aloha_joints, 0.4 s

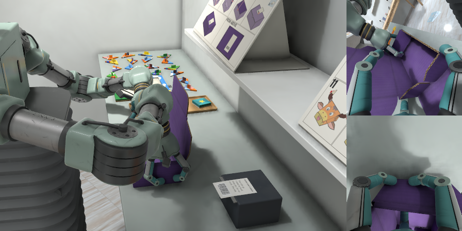R joints 82 31 -92 109 -139 102 76, 487 -115 774, 14 0 -99, -87 48 -13, 34, tips 0 -26 132, 18 9 134, -25 15 132. L joints 31 37 -30 107 -98 78 165, 448 65 841, 2 -94 -34, -87 15 -47, 141, tips 0 86 142, 51 -30 152, -79 -45 140. Torso joints 256. Base. Camera 381 -949 1386, 13 89 -44, 99 -14 1
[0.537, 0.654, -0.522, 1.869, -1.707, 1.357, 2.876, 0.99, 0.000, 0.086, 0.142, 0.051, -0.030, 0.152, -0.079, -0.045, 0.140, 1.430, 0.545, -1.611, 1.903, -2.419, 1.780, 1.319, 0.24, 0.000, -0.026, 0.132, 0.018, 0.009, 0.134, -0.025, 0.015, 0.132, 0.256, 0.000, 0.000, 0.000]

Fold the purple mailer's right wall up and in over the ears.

[0.541, 0.654, -0.524, 1.867, -1.706, 1.362, 2.872, 0.89, 0.000, 0.085, 0.143, 0.052, -0.030, 0.152, -0.073, -0.040, 0.143, 1.428, 0.553, -1.615, 1.901, -2.420, 1.779, 1.314, 0.20, 0.000, -0.026, 0.132, 0.009, 0.006, 0.133, -0.025, 0.014, 0.133, 0.255, 0.000, 0.000, 0.000]
